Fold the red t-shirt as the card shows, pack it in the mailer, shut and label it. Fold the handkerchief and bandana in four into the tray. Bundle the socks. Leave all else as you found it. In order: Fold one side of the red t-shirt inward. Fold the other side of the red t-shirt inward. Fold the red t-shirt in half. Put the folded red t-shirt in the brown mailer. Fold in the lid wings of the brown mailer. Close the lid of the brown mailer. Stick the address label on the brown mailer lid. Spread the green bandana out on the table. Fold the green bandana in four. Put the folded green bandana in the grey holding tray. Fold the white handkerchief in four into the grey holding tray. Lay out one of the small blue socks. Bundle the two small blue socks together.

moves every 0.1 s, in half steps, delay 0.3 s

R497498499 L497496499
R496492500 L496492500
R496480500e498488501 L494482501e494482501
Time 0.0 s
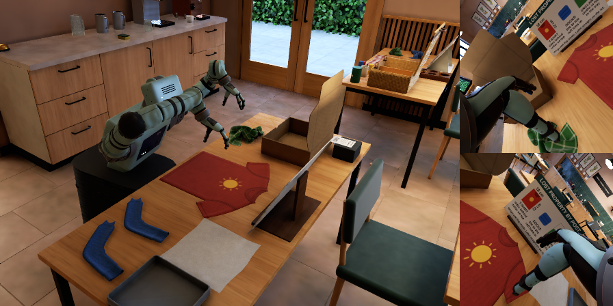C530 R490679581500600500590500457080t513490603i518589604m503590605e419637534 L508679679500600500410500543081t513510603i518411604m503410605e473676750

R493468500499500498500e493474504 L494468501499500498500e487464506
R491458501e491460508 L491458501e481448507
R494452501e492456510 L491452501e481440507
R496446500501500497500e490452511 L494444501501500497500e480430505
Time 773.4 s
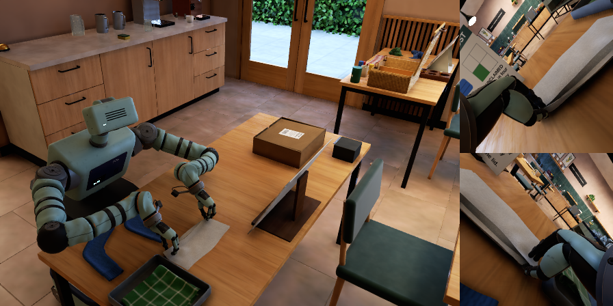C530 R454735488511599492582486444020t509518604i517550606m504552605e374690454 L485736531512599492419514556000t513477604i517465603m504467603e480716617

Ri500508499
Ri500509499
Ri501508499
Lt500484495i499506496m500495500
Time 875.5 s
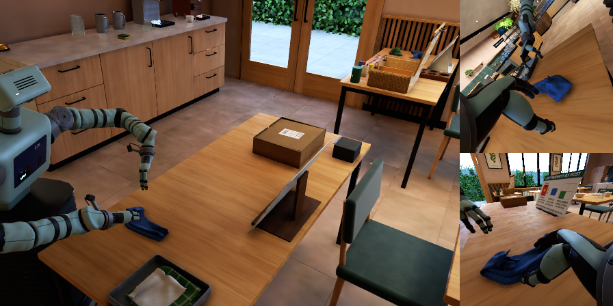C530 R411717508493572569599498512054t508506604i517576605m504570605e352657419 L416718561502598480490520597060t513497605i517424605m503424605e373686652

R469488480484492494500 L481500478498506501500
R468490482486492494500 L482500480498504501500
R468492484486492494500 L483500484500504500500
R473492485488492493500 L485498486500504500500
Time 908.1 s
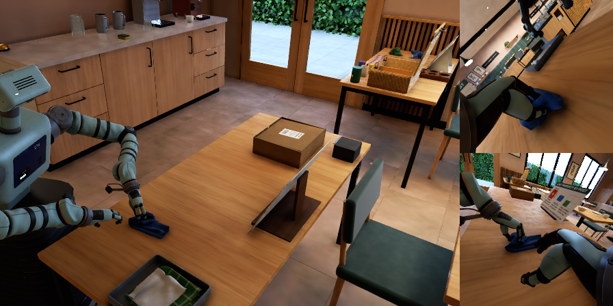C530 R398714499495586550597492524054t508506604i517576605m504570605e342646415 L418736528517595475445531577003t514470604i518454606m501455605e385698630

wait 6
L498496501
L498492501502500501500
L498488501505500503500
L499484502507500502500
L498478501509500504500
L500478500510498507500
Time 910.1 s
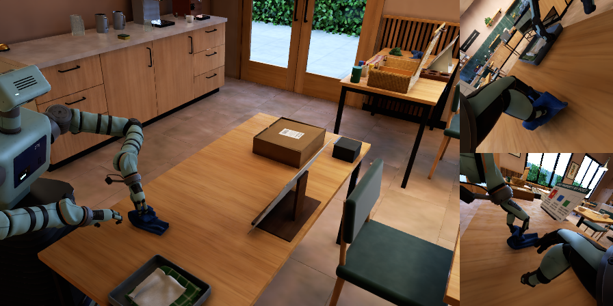C530 R399714499495586550597492524054t508506604i517576605m504570605e342646415 L419726528501600498436502577003t513471604i518454606m501456605e396682621

L510486493514490513500t504463480m503512494
L510488493514490513500
L513490494513490515500
L513492494513490515500
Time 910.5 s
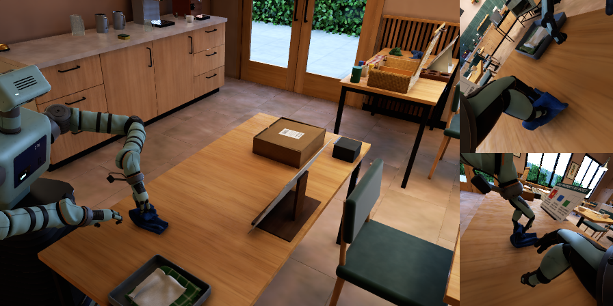C530 R399714499495586550597492524054t508506604i517576605m504570605e342646415 L422724526491599510431487571003t513471605i518455606m502456605e399676613

L515492494512490513500
L514492492512488513500
L514494492512490511500
L513494494509492510500
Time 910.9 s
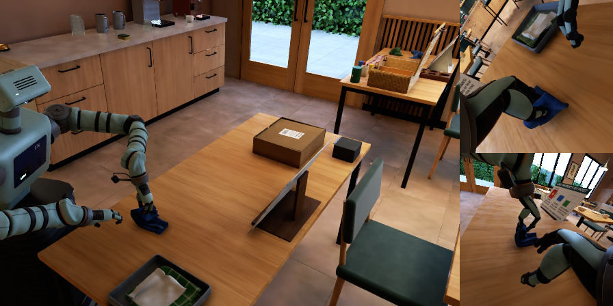C530 R399714499495586550597492524054t508506604i517576605m504570605e342646415 L425722525477595519428470562003t513472605i518456606m506456605e401672605

L509494495507492508500
L506496498506494507500
hold
L501498502
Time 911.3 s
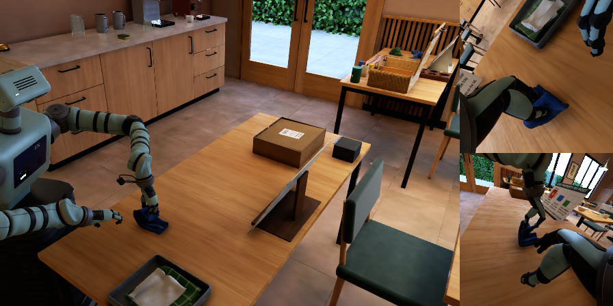C530 R399714499495586550597492524054t508506604i517576605m504570605e342646415 L427722523469592524427461556003t513472605i518456606m506456605e402669598

hold
hold
hold
hold
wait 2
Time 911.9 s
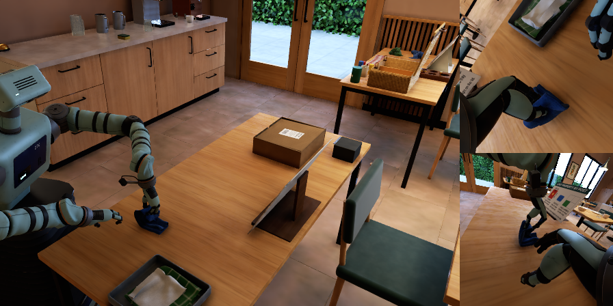C530 R399714499495586550597492524054t508506604i517576605m504570605e342646415 L428722523468591525427459554003t513472605i518456606m506456605e402669597

hold
L501496502501498502500
L504498501504496505500
L510500497504494507500
L512500497505492509500
L514502498507492510500
L516504497507492510500t505462479
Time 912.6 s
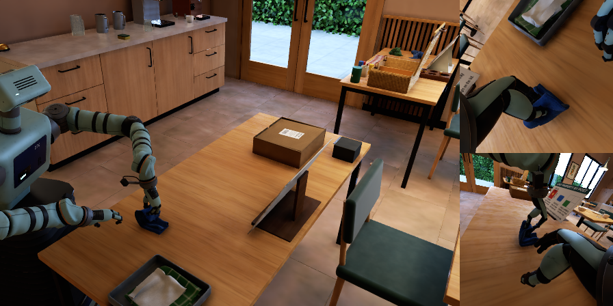C530 R399714499495586550597492524054t508506604i517576605m504570605e342646415 L429722523464590525427456552003t513472605i518456606m506456605e402669594

L514504498507492508500
L514504498507492508500
L514506498505492509500
L512506499505494509500
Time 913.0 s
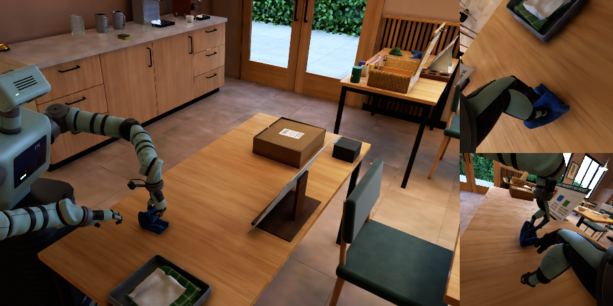C530 R399714499495586550597492524054t508506604i517576605m504570605e342646415 L433723522455585528428447544003t513472605i518456606m506456605e402669587

L512508499504494507500
L510508499504494505500
L508510500504496505500
L508510500503496503500
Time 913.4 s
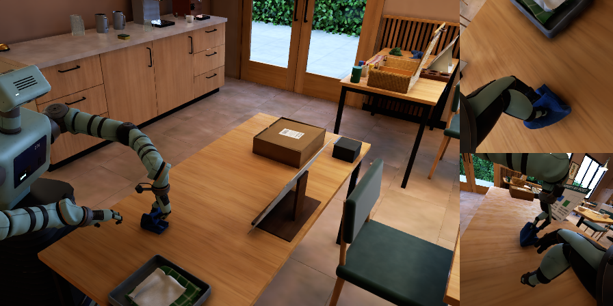C530 R399714499495586550597492524054t508506604i517576605m504570605e342646415 L436725521447580528430440538003t513472605i518456606m506457605e400670579

L506510500503498503500
L504508501
L501506502500498500500
L499504502500498500500
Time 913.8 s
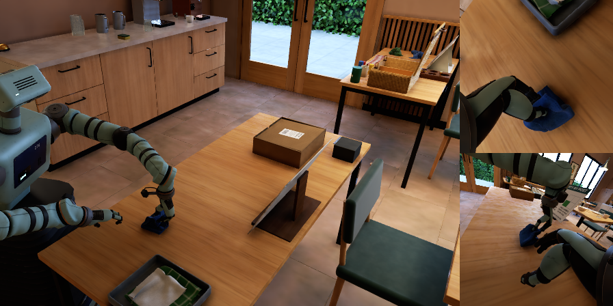C530 R399714499495586550597492524054t508506604i517576605m504570605e342646415 L438728520443577529431436535003t513472605i518456606m506457605e398671572

hold
hold
hold
L497496505
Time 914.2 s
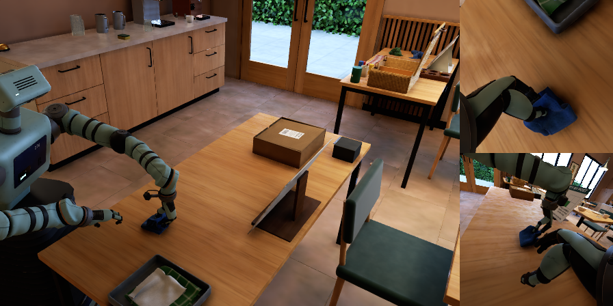C530 R399714499495586550597492524054t508506604i517576605m504570605e342646415 L439730520443577528431436534003t513472605i518456606m506457605e397672569

hold
hold
Lt503471487i498517492m498504497
Lt496504499i499492501m498493500
Lt494520499i499492501m498494500
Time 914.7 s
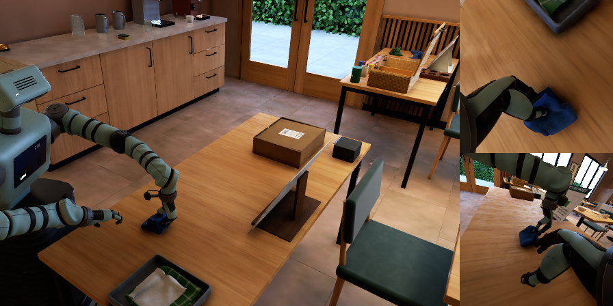C530 R399714499495586550597492524054t508506604i517576605m504570605e342646415 L439730520443577528431436534003t513472605i518456606m506457605e397672569

Li500492501
Lt497513499i500492500
Li501492500
Li500496499
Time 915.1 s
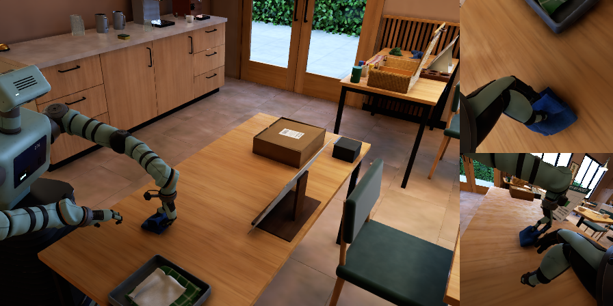C530 R399714499495586550597492524054t508506604i517576605m504570605e342646415 L439730520443577528431436534024t508486605i517449607m504450605e397672569

Li500499499
hold
hold
hold
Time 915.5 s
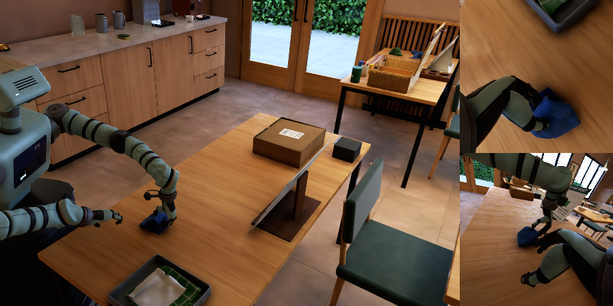C530 R399714499495586550597492524054t508506604i517576605m504570605e342646415 L439730520443577528431436534031t507490604i518443605m503450605e397672569

hold
L495496504
L493496506
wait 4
L498494501
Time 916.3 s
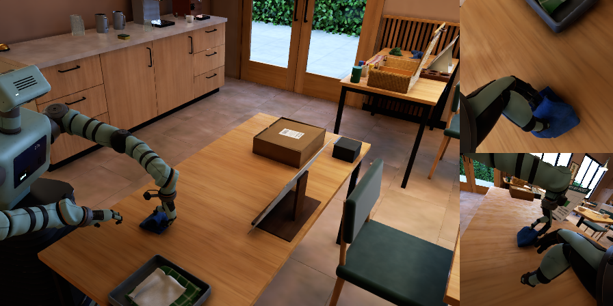C530 R399714499495586550597492524054t508506604i517576605m504570605e342646415 L439730521443577528431436534031t507490604i518443605m503450605e397672570

L502492499497500497500
L506490498496500493500
L510490497495500491500
L509486495494502487500
L509484495494502485500
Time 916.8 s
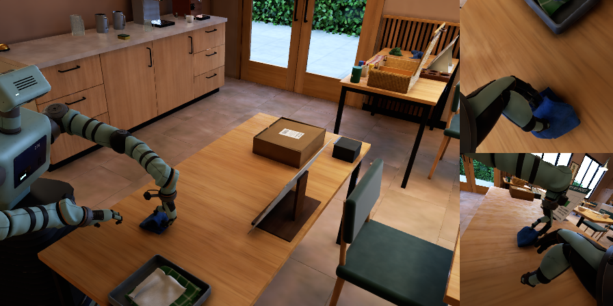C530 R399714499495586550597492524054t508506604i517576605m504570605e342646415 L440729520444578527430438535031t507490604i518443605m503450605e398671570

L504488499495500491500
hold
hold
hold
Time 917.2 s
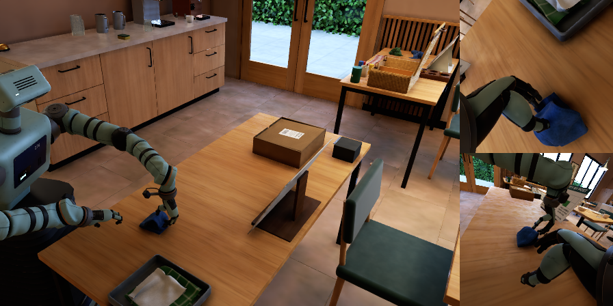C530 R399714499495586550597492524054t508506604i517576605m504570605e342646415 L443727518452584525425446538031t507490604i518443605m503450605e399670573

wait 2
L499492502499500496500t506495501i500492500m500486500
L500488500496500493500t506496501
L502484499495500489500i500493500m500487500
L501482502492498486500
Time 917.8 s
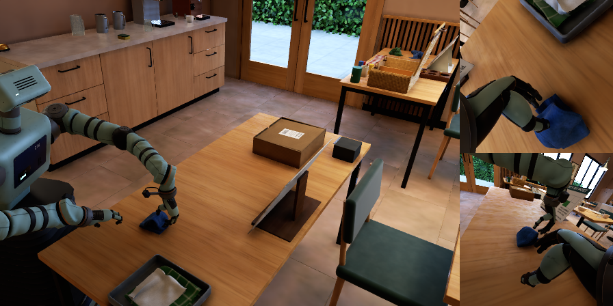C530 R399714499495586550597492524054t508506604i517576605m504570605e342646415 L443727518452584524425446538031t507490604i518443606m503450605e399670574

L499480504491500482500
L497480505490500480500
L492478507489502483500
L488478510489504483500
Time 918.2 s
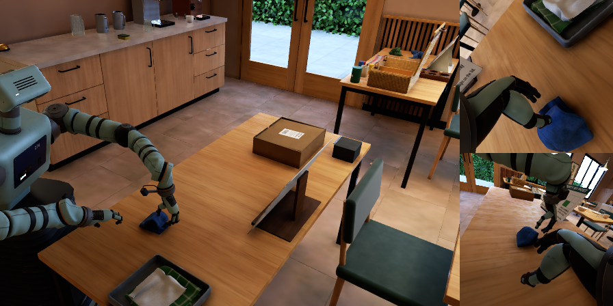C530 R399714499495586550597492524054t508506604i517576605m504570605e342646415 L444724517461590520420456540039t513487605i518435606m503435605e401668581

L486482510491504482500
L483486513491504482500
L479490514488504481500
L477494515488504481500
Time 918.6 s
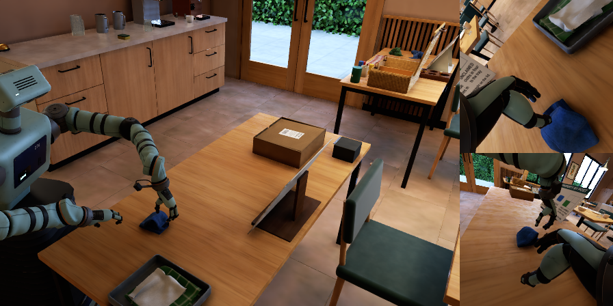C530 R399714499495586550597492524054t508506604i517576605m504570605e342646415 L443720518475596513415472544039t513487605i518435606m503434605e402667592

L474496518488504481500
L472498519489504483500
L473500516492504486500
L477502515495502489500
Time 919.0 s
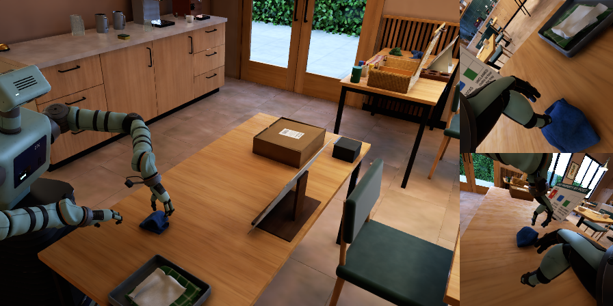C530 R399714499495586550597492524054t508506604i517576605m504570605e342646415 L439719521491599505413489549039t513487605i518435606m503434605e402668604

L484508511496500493500
L488514508497500497500
L492512507
L493510506499500498500
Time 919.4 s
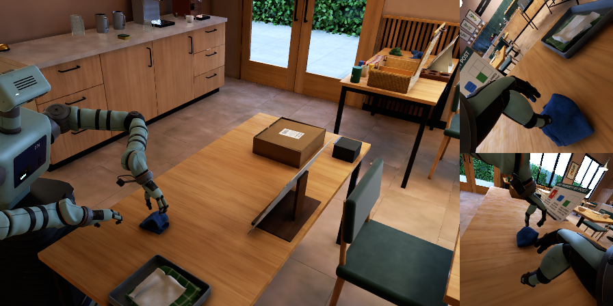C530 R398714499495586550597492524054t508506604i517576605m504570605e342646415 L434720524502600499414502551039t513487605i518435606m503434605e401671610

hold
L498498501
hold
L498498501
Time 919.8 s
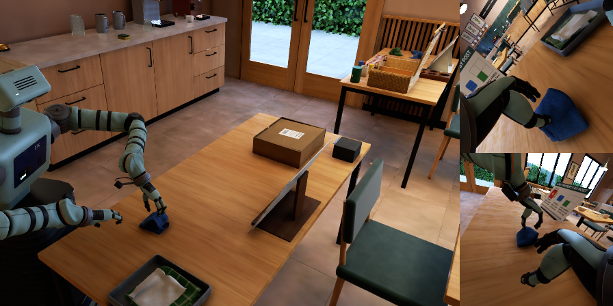C530 R399714499495586550597492524054t508506604i517576605m504570605e342646415 L433723525503600498414504551039t513487605i518435606m503434605e400673612

hold
L499500502
L499502502
L499504502501500502500
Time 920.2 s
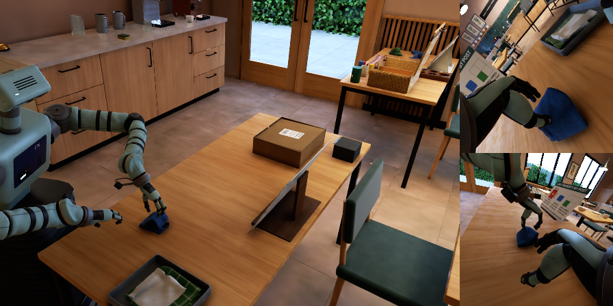C530 R399714499495586550597492524054t508506604i517576605m504570605e342646415 L433723525503600498414504551039t513487605i518435606m503434605e400673612

L499506502
L501508502
L501508502
L500508500501498502500
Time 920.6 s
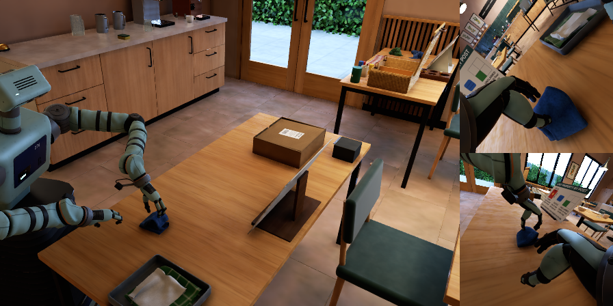C530 R399714499495586550597492524054t508506604i517576605m504570605e342646415 L433725525502600498414503551039t513487605i518435606m503434605e400673612

L500508500
L500508500
L500506500
L502506499501500502500
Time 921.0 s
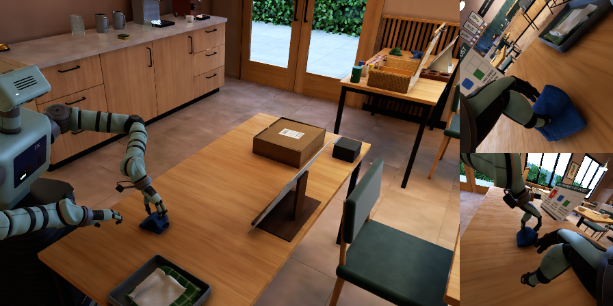C530 R399714499495586550597492524054t508506604i517576605m504570605e342646415 L434727525501600499414502550039t513487605i518435606m503434605e400675611

L502508499
L501506498
L502506499502500499500e502498491
L502508499
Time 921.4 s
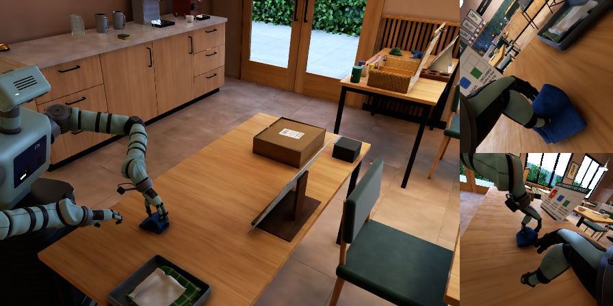C530 R399714499495586550597492524054t508506604i517576605m504570605e342646415 L435730524500600499414501550039t513487605i518435606m503434605e400676610

L500506500
L498508501
L498508501
L498508501
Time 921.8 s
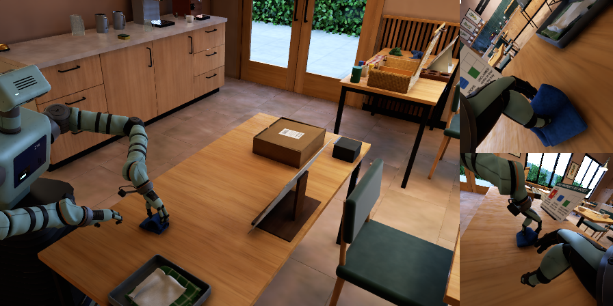C530 R399714499495586550597492524054t508506604i517576605m504570605e342646415 L435732524500600500414500550039t513487605i518435606m503434605e400676609

L498508501
L499506502
L499504502
hold
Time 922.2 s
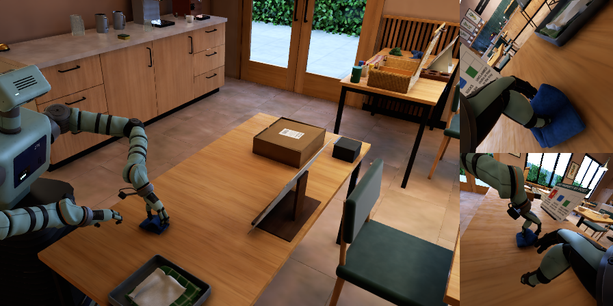C530 R399714499495586550597492524054t508506604i517576605m504570605e342646415 L435734524500600500414500550039t513487605i518435606m503434605e400678608

Lt500501500
hold
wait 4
L498494501
L498490501i500500499
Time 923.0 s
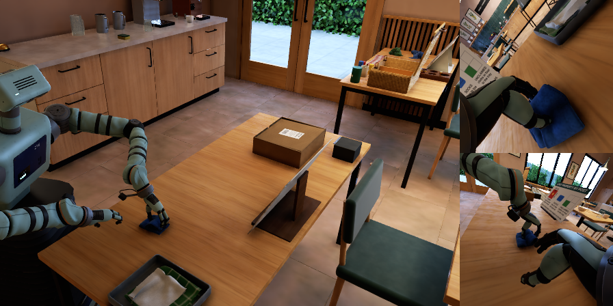C530 R399714499495586550597492524054t508506604i517576605m504570605e342646415 L435735524500600500414500550040t513487605i518435606m503434605e400678608

L499484502
L499478502
L498474501i500500501
L498472501i500500501
L498472501
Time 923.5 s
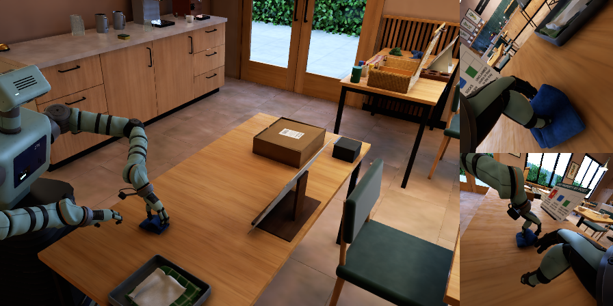C530 R399714499495586550597492524054t508506604i517576605m504570605e342646415 L435733524500600500414500550040t513487605i518435605m503434605e400677609

L496472501
L497472503
L497472503
L497474505500502500500
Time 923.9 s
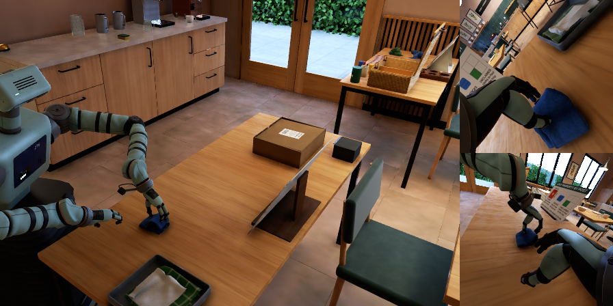C530 R399714499495586550597492524054t508506604i517576605m504570605e342646415 L435728524500600500414500550040t513487605i518435606m503434605e401674609

L495476506
L496476509498502501500
L498478513498502499500
L497480518497504497500
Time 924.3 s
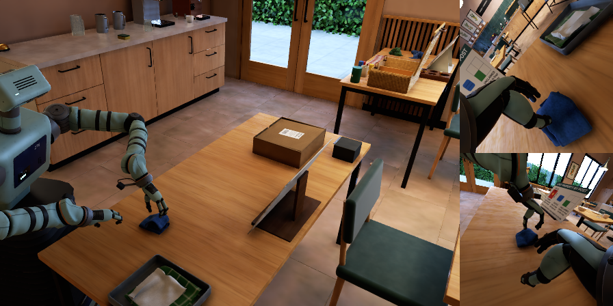C530 R399714499495586550597492524054t508506604i517576605m504570605e342646415 L435722525500600500414500551040t513487605i518435606m503434605e401671610

L498480521498506494500
L497482524498506494500
L499486523497506497500
L499488517498506499500
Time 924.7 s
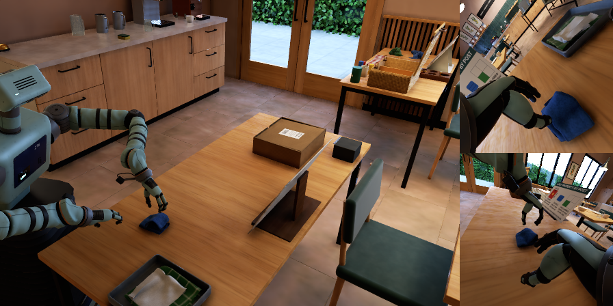C530 R399714499495586550597492524054t508506604i517576605m504570605e342646415 L435718527502600498415503553040t513487605i518435606m503434605e400669615

L498490513498504499500
hold
hold
L498498501
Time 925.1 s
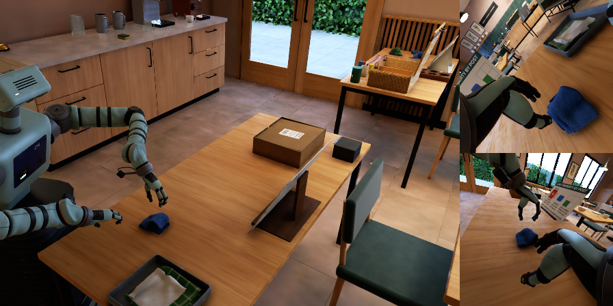C530 R399714499495586550597492524054t508506604i517576605m504570605e342646415 L435716532505600496418506557040t513487605i518435606m503434605e398668620

hold
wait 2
L500498500
L499498498
hold
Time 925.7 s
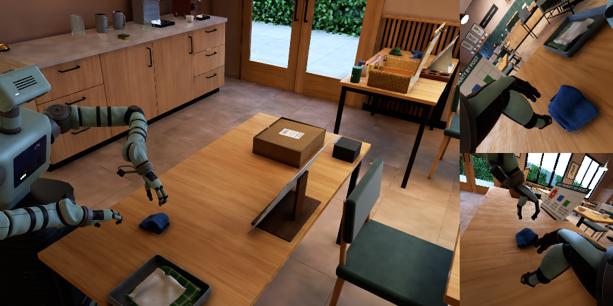C530 R399714499495586550597492524054t508506604i517576605m504570605e342646415 L435715532505600496418506557040t513487605i518435606m503434605e398668621

hold
hold
R499494498498500499500t505493500i500503500m500509500 L498494509499500498500t500505500i500495500m500495500
R500492494495500497500t505488500i500508500m500515500 L497492518t500510500i500489500m500489500
R502490491491500496500t504484499i500509500m500518500 L495488526501500498500t500515500i500484500m500484500
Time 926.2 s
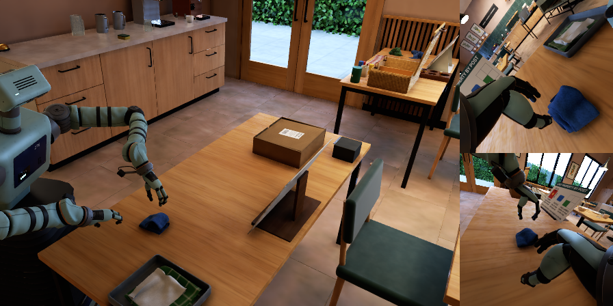C530 R399714499495586550597492524054t508506604i517576605m504570605e342646415 L435716532505600496418506557040t513487605i518435606m503434605e398668620

R502488487488502495500i500508499 L496486535t500517499i500483499m500483500
R504486484486502496500i500505499 L495486539499500498500t500514498i500487498m500486499
R503484482486500494500 L493486542499500496500
R505486482486500494500 L494484543t500504499m500496500
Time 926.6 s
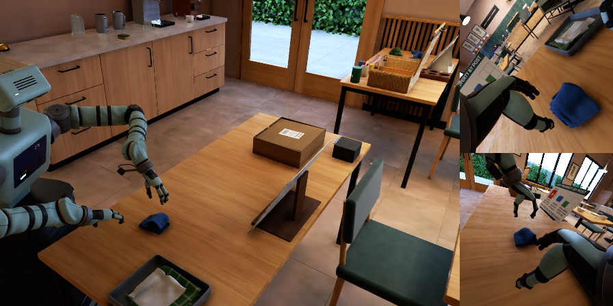C530 R399713497497589546596491525080t513492604i518585605m504586605e341643415 L435714536507600496418508557065t513499605i518421606m503421606e397667625

R505486482484502494500 L495484545501500498500
R505488480484502494500 L495486545501498498500e481482535
R505488480486502494500 L494488543501498496500e479482535
R505488480484502494500 L494488543
